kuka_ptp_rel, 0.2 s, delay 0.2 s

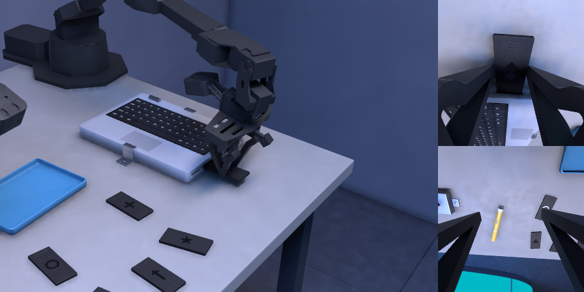R joints 43 14 80 -1 86 44, 376 -178 176, 1 -2 -100, 0 100 -2, 66. L joints 24 53 43 3 95 -164, 545 247 27, -21 3 -98, -12 -99 -1, 33. Camera 939 -631 634, -37 78 -51, 89 46 6

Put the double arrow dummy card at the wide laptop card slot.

L: PTP_REL {A1 0.00, A2 -0.10, A3 0.13, A4 0.00, A5 -0.08, A6 0.00}
L: GRIP(22.9)
